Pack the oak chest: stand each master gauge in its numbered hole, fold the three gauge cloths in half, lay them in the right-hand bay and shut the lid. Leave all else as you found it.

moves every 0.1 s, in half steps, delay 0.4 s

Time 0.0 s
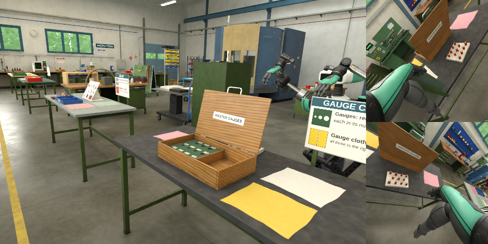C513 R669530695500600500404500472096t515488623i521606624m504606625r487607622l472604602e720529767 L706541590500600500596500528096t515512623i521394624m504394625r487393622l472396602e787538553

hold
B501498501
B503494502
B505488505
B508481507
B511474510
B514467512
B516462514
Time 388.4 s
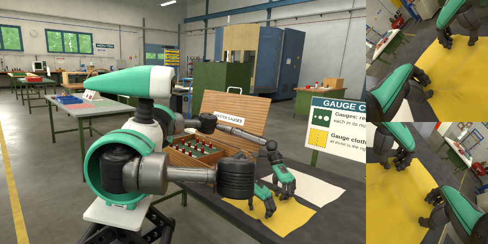C513 R581637452500600500588500453046t515516625i521577625m504577625r488577622l472579609e536566385 L610637479501600499470501595015t516469624i521439625m504440625r488444622l472442609e533571539

Rm500501500 Lt500503500i500494500m500493500r500489500l500489500
L499494498t500508500i500488500m500488500r500483500l501485500
Lt500513500i500484500m500485500r500480500l500484500
Lm500488501l500488500
Lr500493500l500491500
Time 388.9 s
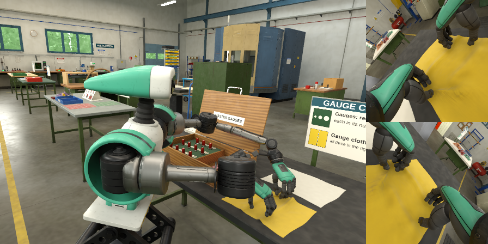C513 R581635452500600500588500453045t515516625i521577625m504576625r488577622l472579609e536565384 L610636480500600499469501595013t515469624i521441625m504441625r488446622l472444609e532570540

Lm500497500
Rt500498500i500502500m500502500r500502500l500503500 Li501500500m500501500r500500499l500499500
R500498500499500498500t500493500i500508500m500508500r500508500l500508500 L502498499t500505500i500495500m500495500r500495500l500495500
R498498501498500497500t500487500i500513500m500513500r500513500l500512499 L504498495497500500500t500511500i500489500m500490500r500489500l500489500
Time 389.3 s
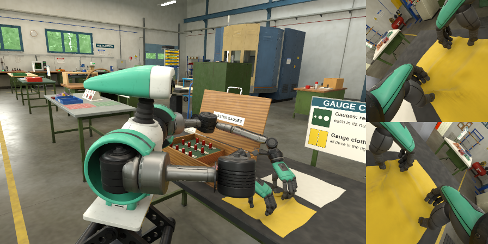C513 R581634452500600500588500453046t515516625i521577625m504577625r488577622l472579609e536564384 L610635479500600499470501595040t515481624i521425625m504426625r487425622l472426609e532570540

R498498501498500494500t500484500i500516500m500516500r500516500l500513497 L504496489496500498500t500515500i500485500m500485500r500485500l500486498
R497498502498500494500t500483500i500517500m500517500r500517500l500513495 L506498488493500498500t500517500i500484500m500483500r500483500l500487496
R497496502498500494500i500511500 L506496485493500498500t500515500i500486500m500485500r500485500l501491496
R498496504498500494500l500505498 L506496485493500498500r500491500l500493497
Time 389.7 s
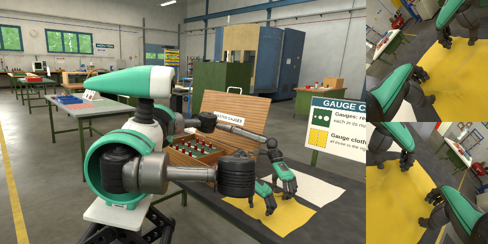C513 R581634452500600500588500453048t515515625i521578625m504578625r488579622l472581609e536564384 L610634479501600499470501595044t515483624i521424625m504424625r487423621l472421609e532570540

R498496504497500492500 L506494485493500498500
R498496504497500492500 L505496486494500499500
R498498501496500495500 L504498489494500499500
R500498500498500497500 L503498490
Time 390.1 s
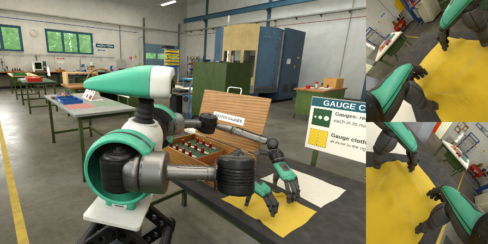C513 R581634452503600498588496453089t515495625i521600626m504598626r487599622l472598605e536564385 L612634477502600496470505595081t515501625i521405626m504405626r487404622l472404607e533571539

L504498495497500500500
hold
hold
hold
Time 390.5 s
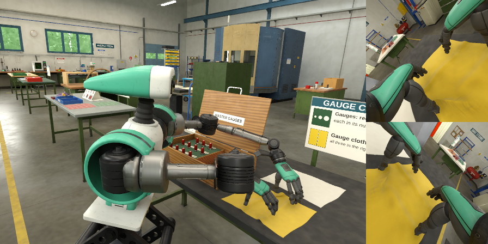C513 R581633453508600496588491453094t515493624i521601626m504601625r487602622l472601604e536563387 L613633474502600492470509595094t515508624i521399626m504399626r487398622l472399604e534572538

R500502500 L498502501
R500504500 L498504501
R500508500 L500508500502500499500
R500508500501500502500 L499510498
R500510500 L499510498503500500500
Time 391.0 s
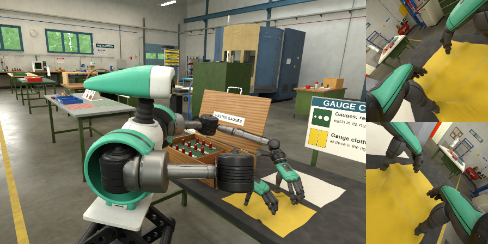C513 R581633453509599495588490453094t515493624i521601626m504601625r487602622l472601604e536563387 L613633473503599490470511595094t515508624i521399626m504399626r487398622l472399604e534573537

R500508500 L500510500
R498508501 L500508500
R498506501501500502500 L499506498
hold
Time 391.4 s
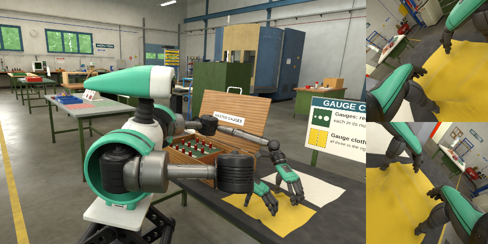C513 R581634453509599495588490453094t515493624i521601626m504601625r487602622l472601604e536564387 L613635473503599490470510595094t515508624i521399626m504399626r487398622l472399604e534573537

hold
Rt501499500
hold
L500502500
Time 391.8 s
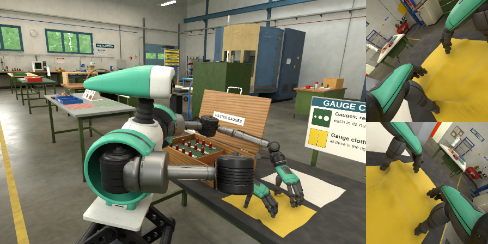C513 R581636453508600496588491453094t515493625i521601626m504601625r487602622l472601604e536565387 L613636473503600491470509595094t515508624i521399626m504399626r487398622l472399604e534574537

R502500496t501498499
R505500494 L502502499
R510500490 L505502496
R512500486 L505502494t500499500
R513500485 L505502494t500498500
R512500486t499501501 L506502495t499496501
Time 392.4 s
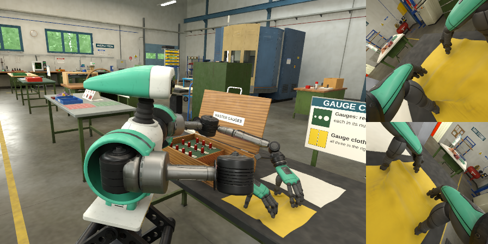C513 R581636452508600496588492453094t515493625i521601626m504601625r487602622l472601604e536565387 L613636473503600492470509595094t515508624i521399626m504399626r487398622l472399604e534574537

R512500486 L506502495t499496501
R513500485t499502501 L505500494t499496501
R513500485 L507502492t498495501
R513500485t499502501 L507502492
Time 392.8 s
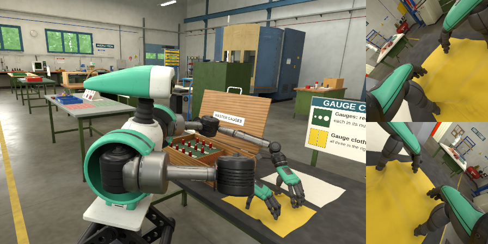C513 R583636450508600496588491453096t516491624i521601626m504601625r487602622l472601604e536565385 L614636472503600492470509595096t516510624i521399626m504399626r487398622l472399604e535574535

R513500485 L505502494
R512500486t500502501 L505502494t498495501
R510500487 L506502495
R508502491 L505502496
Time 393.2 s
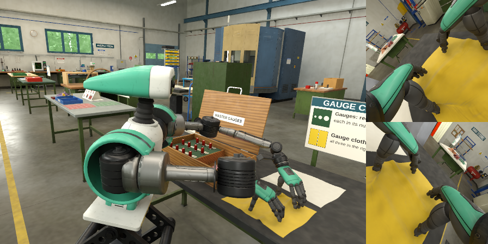C513 R585636447508600496588492453096t515491624i521601626m504601625r487602622l472601604e536564383 L615636471503600492470509595095t516508624i521399626m504399626r487398622l472399604e536574534

hold
R502500499 L500502497
Rt500502501 Lt498495502
hold
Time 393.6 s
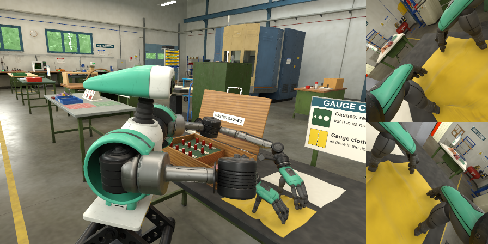C513 R587636444508600496588492453095t515492624i521601626m504601625r487602622l472601604e535564381 L616636470503600492470509595095t516509624i521399626m504399626r487398622l472399604e537575532

hold
Rt499501500 Lt498495501
R502502499
Lt498495501
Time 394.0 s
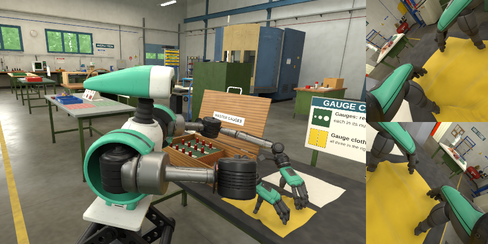C513 R588636444508600496588492453094t515493625i521601626m504601625r487602622l472601604e535564381 L616636470503600492470509595095t515508624i521399626m504399626r487398622l472399604e537575532

R502502499
Rt500501500
hold
hold
hold
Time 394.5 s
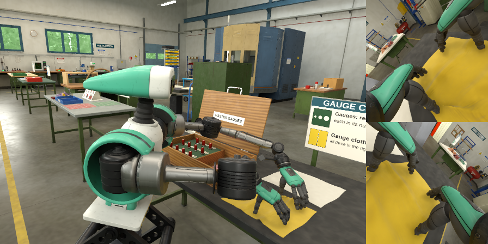C513 R588636444508600496588491453094t515493624i521601626m504601625r487602622l472601604e535564381 L616636470503600492470509595094t515508624i521399626m504399626r487398622l472399604e537575532

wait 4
R500494500 L502504499
R498488504 L500506500t499495501
R492484509 L500508503
R485486517t500499500 L498508507
R481490525 L494506512
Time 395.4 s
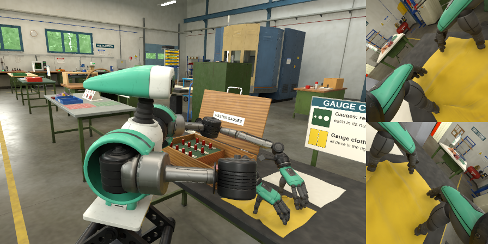C513 R588636444508600496588492453094t515492624i521601626m504601625r487602622l472601604e535564381 L616636470503600492470509595094t515508624i521399626m504399626r487398622l472399604e537575532

R478496530 L491506515e495496514
R478502527 L489508519t500499501
R480508523 L489508521t501502500
R488512514 L486508524t502506499
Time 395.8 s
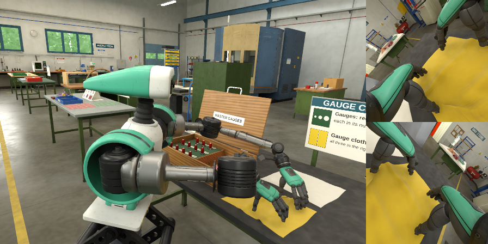C513 R586633445508600496588491453093t515493624i521601626m504601625r487602622l472601604e535563381 L616636470503600492470508595093t515506624i521399626m504399626r487398622l472399604e537575532

R495514509 L487508525t503510498
R499512506 L487508525t504513498
R501510502 L489508521t504514497
R500508500 L491508515t504514497
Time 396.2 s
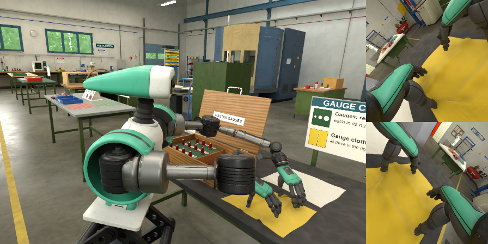C513 R582634450508600496588491453094t515492624i521601626m504601625r487602622l472601604e536563385 L615636473503600492470509595083t512497626i521399626m504399626r487398622l472399604e535573535

R500506500 Lt503512497
R500506500 Lt503511497
L499508506
Lt503507498
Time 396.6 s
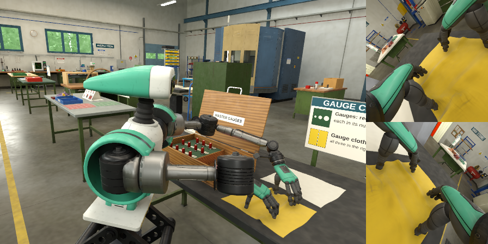C513 R581636452508600496588491453094t515492624i521601626m504601625r487602622l472601604e536565387 L613636477503600492470509595089t514503626i521399626m504399626r487398622l472399604e533573539

Lt503506498
Rt501501500 Lt502505499
Lt502504499
hold
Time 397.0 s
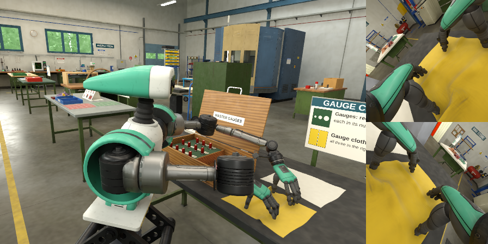C513 R581636452507600497588492453095t515492624i521601626m504601625r487602622l472601604e536565387 L612636477503600492470509595096t515510624i521399626m504399626r487398622l472399604e533574539

Lt502503499
Rt501501501
Lt502502500
hold
R503504498 L501506502
R506506495 L502506499t502501500
R508506491 L504506495
R510504487t501502501 L507506492t501500500
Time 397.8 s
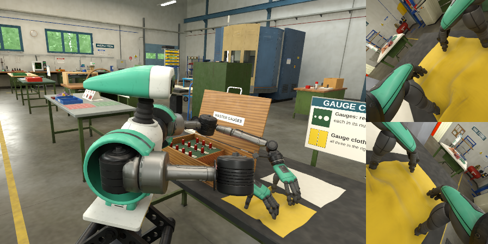C513 R581636452507600497588492453094t515492624i521601626m504601625r487602622l472601604e536565387 L612636477503600492470509595096t515510624i521399626m504399626r487398622l472399604e533574539

R513504485t501504501 L507506489t501498501
R515504486t499506502 L507504487t500496501
R515504486t499508503 L509504485t499493502
R515502483t498509503 L509504485t498491503
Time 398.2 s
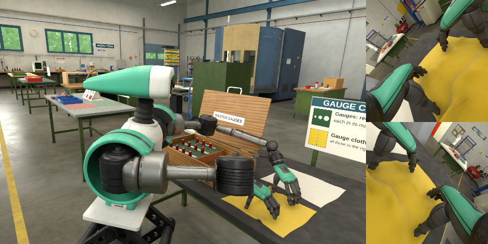C513 R582636451507600497588492453096t515490624i521601626m504601625r487602622l472601604e536565386 L613637477503600492470508595096t516511623i521399626m504399626r487398622l472399604e533574538

R515504481t498510503 L509504485t498490503
R516504482t498510502 L509504485t498488503
R515504483t498510502 L509504485t498487503
R515504483t498511502 L509504485t498487503
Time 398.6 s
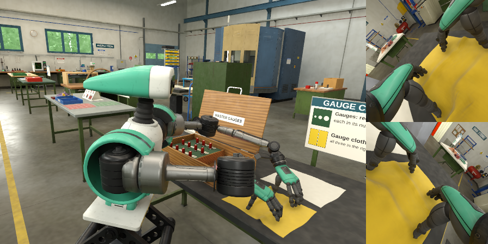C513 R584637449507600497588492453096t517487623i521601626m504601625r487602622l472601604e536565384 L614637475503600492470508595096t517515622i521399626m504399626r487398622l472399604e534574536

R515504483t498510502 L511504484t498488503
R515504483 L511504484t498488503
R513504485t498508501 L507506487
R511504489t498503500 L505506491t498489502
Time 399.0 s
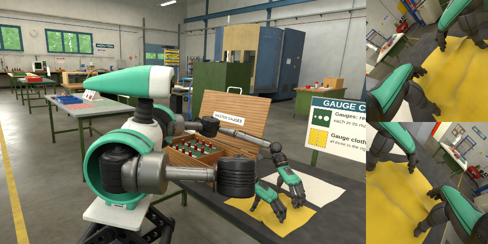C513 R586636447507600497588492453096t516490623i521601626m504601625r487602622l472601604e536564383 L615637473503600492470508595096t516512623i521399626m504399626r487398622l472399604e536574534

Rt497501499
Rt498499498 L504506495
hold
R502504496t498501500
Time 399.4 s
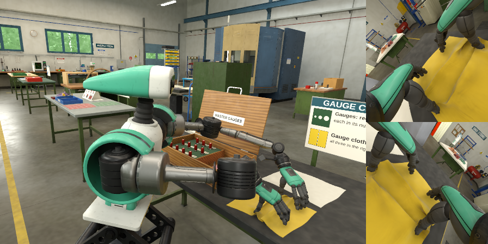C513 R589636444507600497588492453094t515493624i521601626m504601625r487602622l472601604e535564381 L617636470503600492470508595095t515509624i521399626m504399626r487398622l472399604e537574531

Rt499502501
hold
hold
Rt498503502
